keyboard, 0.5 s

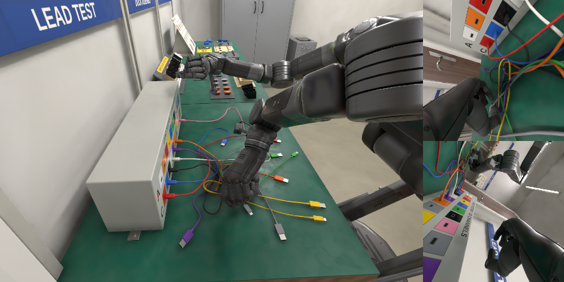R -113 224 702, -88 -2 -47, 46 -23 -86, 10, tips 17 29 107, 17 65 108, 6 44 74, -10 40 66, -21 40 60. L 70 427 352, 18 89 -41, 84 7 53, 5, tips 17 -33 106, 18 -61 107, 6 -44 75, -10 -40 66, -21 -39 60. Base. Camera 431, -1 56 83, 100 2 0

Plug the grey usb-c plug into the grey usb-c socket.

L> d7 s9 z4 thumb 0 2 1 index -1 -2 0
